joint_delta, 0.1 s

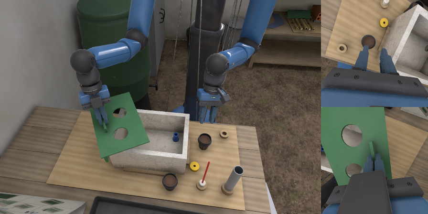R joints 4 24 90 13 -102 -43, 617 -201 238, 23 21 -95, 69 -72 1, 7. L joints -17 -10 121 -9 -92 -136, 433 144 179, 37 6 -93, 45 -88 13, 31. Torso joints 823. Base. Camera 968 182 850, -60 -26 -76, -38 93 -2

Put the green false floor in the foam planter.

R471512486530477386493 L525452467506639316500 B500500500
